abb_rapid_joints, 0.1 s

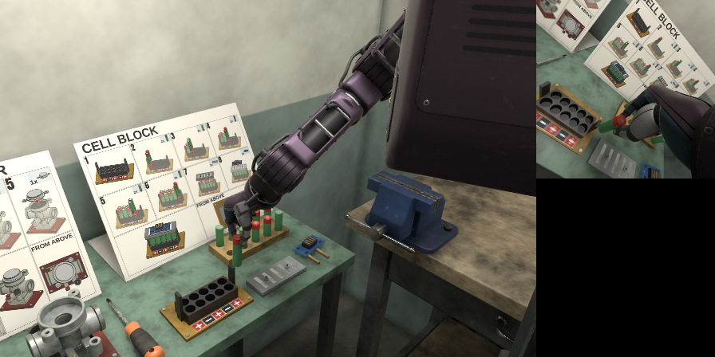R joints 36 51 -88 109 3 -71 107, 397 -212 930, 0 1 -100, 91 -41 0, 6, tips 13 25 105, 13 50 106, 6 37 57, -8 35 51, -18 34 45. Torso joints 899. Camera 79 393 1415, 35 -81 -47, -92 -40 2
MoveAbsJ [35.9,51.5,-87.7,108.5,2.9,-71.4,107.0], vmax, fine, tool0;
g_MoveTo 6.3;
Set_thumb [12.8,24.8,105.4];
Set_index [12.9,50.4,106.2];
Set_middle [5.8,37.0,57.2];
Set_ring [-8.4,34.8,50.5];
Set_little [-18.2,33.7,45.4];
Set_torso [898.8];

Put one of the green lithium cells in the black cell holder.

MoveAbsJ [39.0,52.5,-87.7,114.0,5.8,-75.1,104.5], vmax, fine, tool0;
g_MoveTo 0.0;
Set_thumb [13.3,31.5,104.0];
Set_index [13.8,43.9,104.4];
Set_middle [5.7,36.9,56.9];
Set_ring [-8.4,34.9,50.7];
Set_little [-17.8,33.2,45.7];
Set_torso [899.8];
